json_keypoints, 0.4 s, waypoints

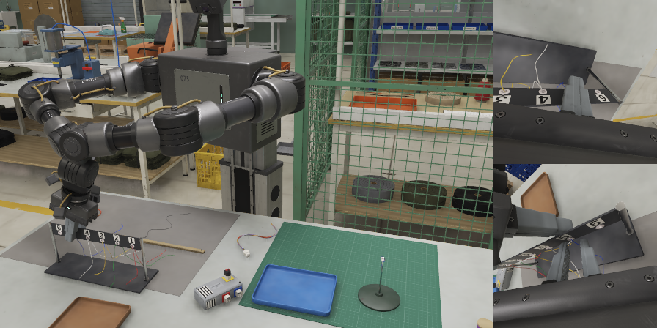R 554 -106 909, 54 45 -71, 21 -89 -41, 18. L 587 -90 916, 9 -30 -95, 27 -91 31, 0. Base. Camera 1154 894 1537, -75 -54 -38, -58 82 -3
{"right": {"points": [489.5, -160.4, 994.2, 550.3, -89.3, 916.7, 558.2, -123.5, 901.0]}, "left": {"points": [576.7, -54.4, 1030.0, 589.8, -99.3, 919.0, 584.5, -81.0, 912.8]}, "base": [0.0, 0.0, 0.000]}

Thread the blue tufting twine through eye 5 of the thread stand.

{"right": {"points": [463.0, -174.5, 1010.0, 523.6, -102.9, 932.5, 531.8, -138.6, 916.3]}, "left": {"points": [597.8, -49.6, 1024.1, 617.8, -92.1, 913.3, 612.4, -73.9, 907.1]}}
